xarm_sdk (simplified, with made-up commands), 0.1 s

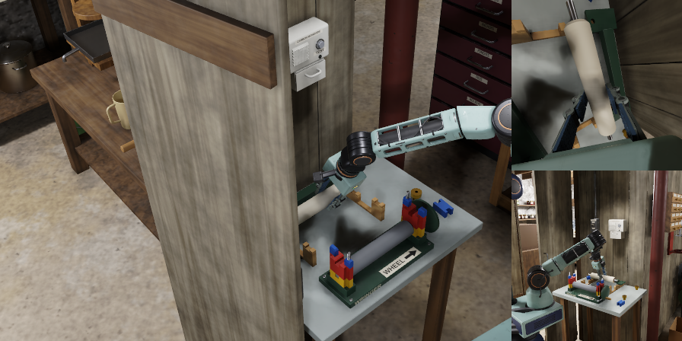R 681 141 848, 45 6 -89, 88 13 45, 43. Base. Camera -433 871 2114, 69 -32 -65, -48 -87 -8
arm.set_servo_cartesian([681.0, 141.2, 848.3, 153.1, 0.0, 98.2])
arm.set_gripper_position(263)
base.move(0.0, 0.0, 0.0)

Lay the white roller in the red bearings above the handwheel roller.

arm.set_servo_cartesian([677.6, 141.3, 901.7, 152.9, -0.2, 98.2])
arm.set_gripper_position(204)
base.move(0.1, -0.2, 0.0)
